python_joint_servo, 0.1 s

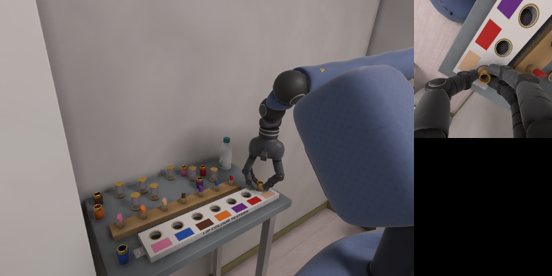R joints 146 43 -115 135 -73 37 136, 507 -192 43, 3 0 -100, 73 68 2, 16, tips 0 -20 176, 15 18 178, -15 19 178. Torso joints 317. Base. Camera -24 258 469, 85 -39 -37, -41 -91 2
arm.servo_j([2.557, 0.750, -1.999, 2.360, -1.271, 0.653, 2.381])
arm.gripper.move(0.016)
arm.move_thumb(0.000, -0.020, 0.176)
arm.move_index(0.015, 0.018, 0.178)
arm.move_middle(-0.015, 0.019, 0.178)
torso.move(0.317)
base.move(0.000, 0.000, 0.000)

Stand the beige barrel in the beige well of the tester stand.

arm.servo_j([2.557, 0.751, -1.999, 2.361, -1.273, 0.654, 2.379])
arm.gripper.move(0.001)
arm.move_thumb(0.000, -0.016, 0.175)
arm.move_index(0.015, 0.015, 0.177)
arm.move_middle(-0.015, 0.015, 0.177)
